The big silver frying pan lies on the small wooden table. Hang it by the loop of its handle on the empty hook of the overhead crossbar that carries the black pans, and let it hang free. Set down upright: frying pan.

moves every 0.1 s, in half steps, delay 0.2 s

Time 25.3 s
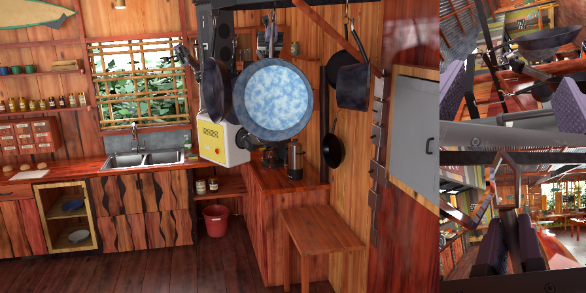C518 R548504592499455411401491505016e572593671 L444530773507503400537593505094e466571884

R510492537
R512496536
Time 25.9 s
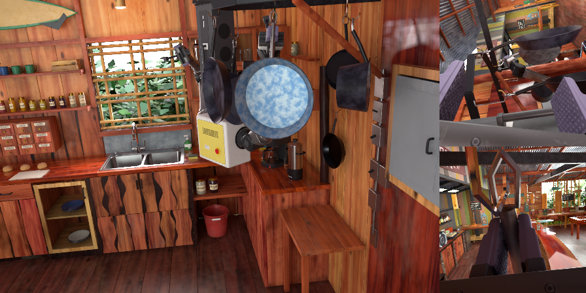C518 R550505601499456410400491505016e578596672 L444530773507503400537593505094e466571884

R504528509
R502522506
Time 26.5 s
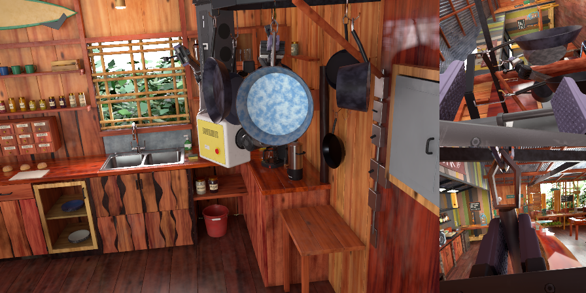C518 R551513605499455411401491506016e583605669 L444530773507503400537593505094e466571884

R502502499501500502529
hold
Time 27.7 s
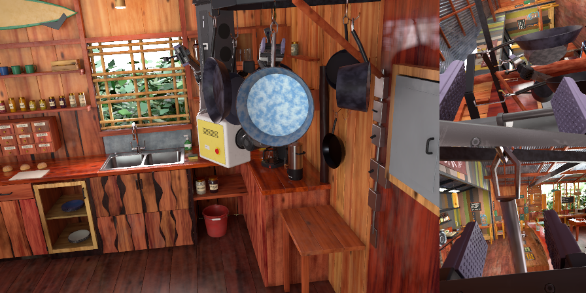C518 R551516609500455411401490505064e585608668 L444530773507503400537593505094e466571884

R509500587502500499511e521500515
R511484586e514484520
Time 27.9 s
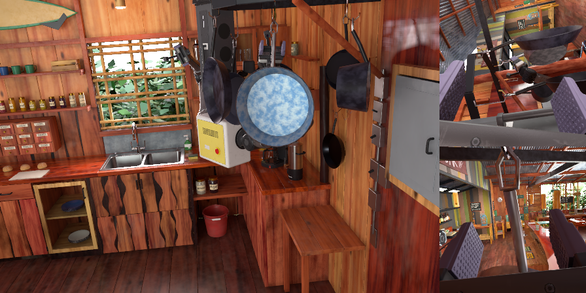C518 R551518618500454411401490505074e587611668 L444530773507503400537593505094e466571884

R509474582500500500511
R510474567500500500500
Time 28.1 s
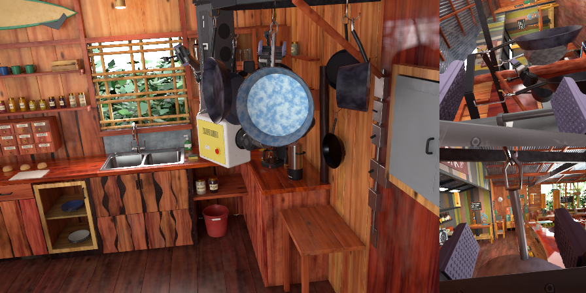C518 R552518627500455411401490505084e589612669 L444530773507503400537593505094e466571884

R507478551
R504488526
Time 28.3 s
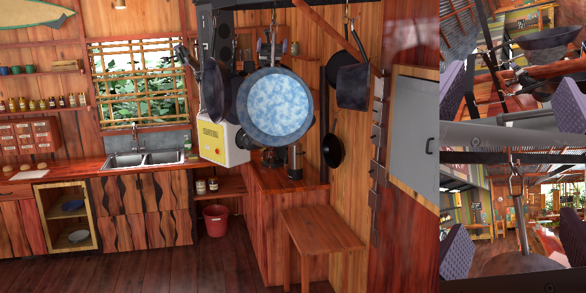C518 R553515635500454411401490505094e590610671 L444530773507503400537593505094e466571884

hold
R500498500
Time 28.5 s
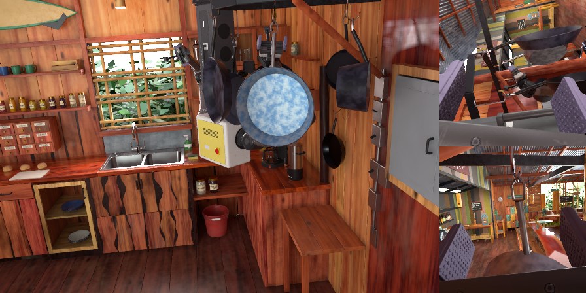C518 R554513639500455411401490505094e590607673 L444530773507503400537593505094e466571884

hold
hold
hold
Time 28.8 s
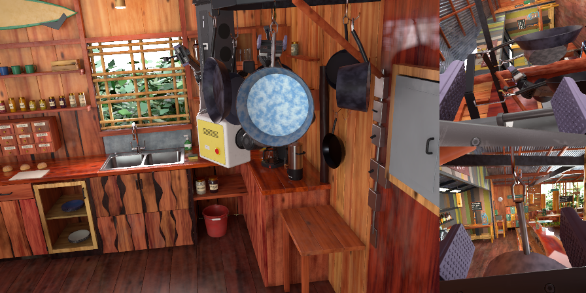C518 R554513640500455411401490505094e590607673 L444530773507503400537593505094e466571884

hold
R499502498
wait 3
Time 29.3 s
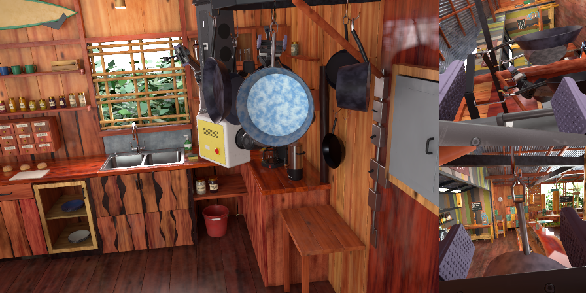C518 R554513640500455411401490505094e590607673 L444530773507503400537593505094e466571884

hold
hold
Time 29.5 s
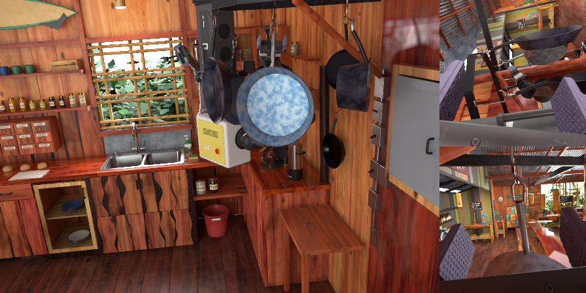C518 R554513640500455411401490505094e590607673 L444530773507503400537593505094e466571884

hold
hold
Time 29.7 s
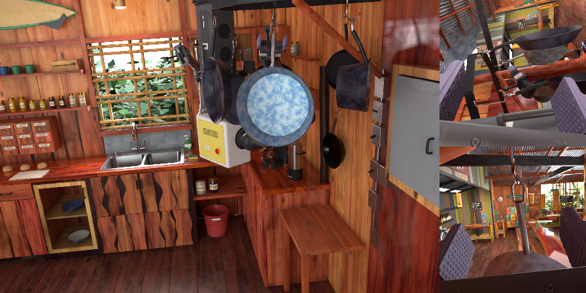C518 R554513640500455411401490505094e590607673 L444530773507503400537593505094e466571884

hold
hold
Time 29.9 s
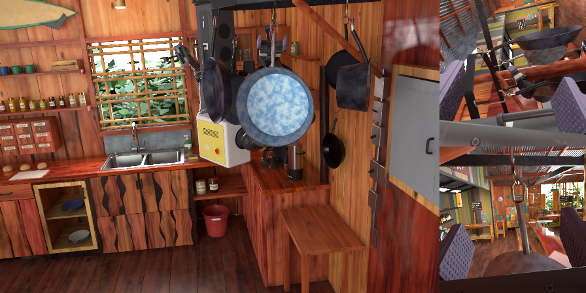C518 R554513640500455411401490505094e590607673 L444530773507503400537593505094e466571884

hold
hold
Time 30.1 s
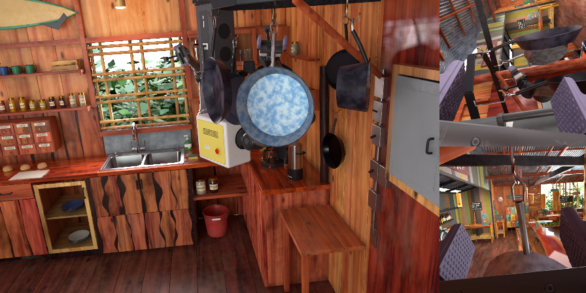C518 R554513640500455411401490505094e590607673 L444530773507503400537593505094e466571884

done
